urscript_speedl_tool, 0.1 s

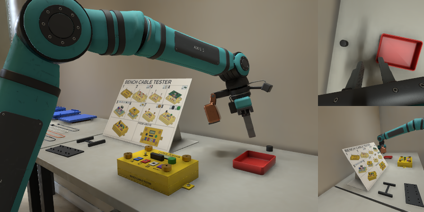R 300 196 761, 26 96 -8, -30 0 -96, 34. Camera 281, 0 13 99, 100 3 0

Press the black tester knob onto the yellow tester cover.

speedl(in_tool([0.169, -0.133, 0.112, 0.36, 0.13, -1.05]), a=5)
rq_move(177)
